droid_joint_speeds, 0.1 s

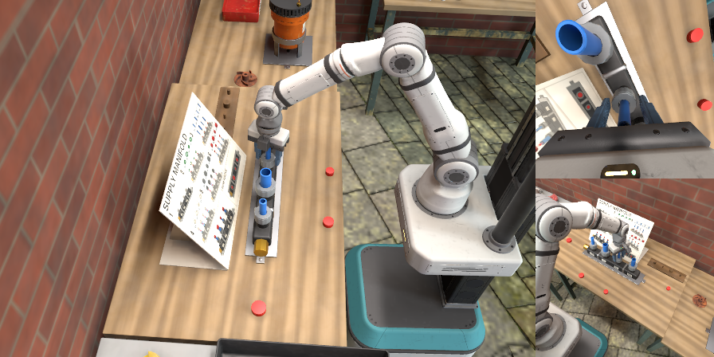R joints 9 27 104 0 50 104, 574 -80 106, 0 0 -100, -92 39 0, 52. Torso joints 429. Base. Camera 564 941 1276, 1 -63 -78, -100 -2 1

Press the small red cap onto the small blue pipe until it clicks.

[0.00, -0.19, -0.15, 0.00, 0.34, -0.40, 0.53, 0.000, 0.000, 0.000, 0.00]
